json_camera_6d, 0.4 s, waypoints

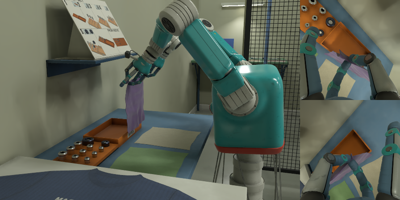R -28 -123 1515, -61 70 36, 72 68 -9, 0, tips 0 -7 120, 85 0 117, 0 5 119, -75 0 122. L -90 -77 1322, -61 70 36, -73 -68 9, 0, tips 0 7 121, 75 0 122, 0 -6 120, -75 0 122. Base. Camera 488, -1 -98 -22
{"right": {"position": [-0.028, -0.123, 1.515], "rotation": [0.314, -0.206, 0.927, 0.724, 0.684, -0.093], "gripper": 0.000, "thumb": [0.000, -0.007, 0.120], "index": [0.085, 0.000, 0.117], "middle": [0.000, 0.005, 0.119], "ring": [-0.075, 0.000, 0.122]}, "left": {"position": [-0.090, -0.077, 1.322], "rotation": [-0.311, 0.209, -0.927, -0.728, -0.680, 0.091], "gripper": 0.000, "thumb": [0.000, 0.007, 0.121], "index": [0.075, 0.000, 0.122], "middle": [0.000, -0.006, 0.120], "ring": [-0.075, 0.000, 0.122]}, "base": [0.000, 0.000, 0.000]}

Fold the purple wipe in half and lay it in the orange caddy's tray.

{"right": {"position": [-0.052, -0.125, 1.513], "rotation": [0.314, -0.202, 0.928, 0.691, 0.718, -0.078], "gripper": 0.000, "thumb": [0.000, 0.000, 0.116], "index": [0.085, 0.000, 0.118], "middle": [0.000, -0.006, 0.112], "ring": [-0.075, 0.000, 0.121]}, "left": {"position": [-0.116, -0.079, 1.320], "rotation": [-0.312, 0.213, -0.926, -0.699, -0.712, 0.071], "gripper": 0.000, "thumb": [0.000, -0.003, 0.115], "index": [0.075, 0.000, 0.122], "middle": [0.000, 0.007, 0.112], "ring": [-0.076, 0.000, 0.122]}, "base": [0.000, 0.000, 0.001]}
